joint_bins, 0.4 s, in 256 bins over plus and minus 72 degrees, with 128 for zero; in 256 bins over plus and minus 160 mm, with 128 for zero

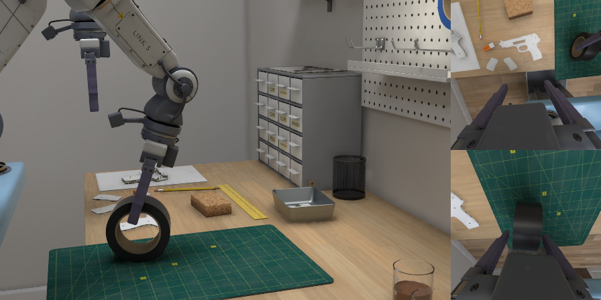R joints -24 29 109 13 59 27, 577 0 95, -33 6 -94, -18 -98 0, 72. L joints 16 -13 123 0 70 -16, 518 254 266, 0 0 -100, 0 -100 0, 80. Torso joints 598. Camera 504 -1028 409, 23 95 -20, 97 -23 -2

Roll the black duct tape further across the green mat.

133 140 110 132 150 124 229 128 128 128 128 128 128 255 128
